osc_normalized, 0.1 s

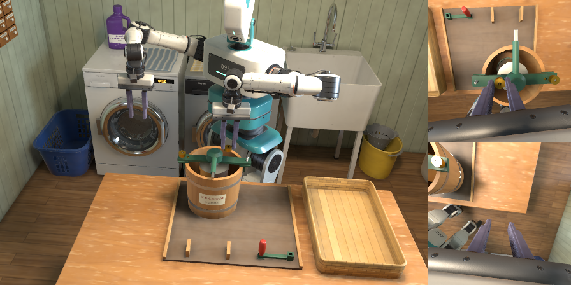R 508 -124 317, 0 -1 -100, 65 -76 0, 42. L 385 248 300, 2 0 -100, 74 -67 1, 27. Base. Camera 1354 1078 1139, -61 -57 -55, -70 71 4

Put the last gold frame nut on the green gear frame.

[-0.004, 0.058, -0.012, -0.003, 0.001, 0.253, 0.35, -0.040, 0.004, -0.036, -0.002, -0.001, -0.016, 0.98, 0.000, 0.000, 0.000]
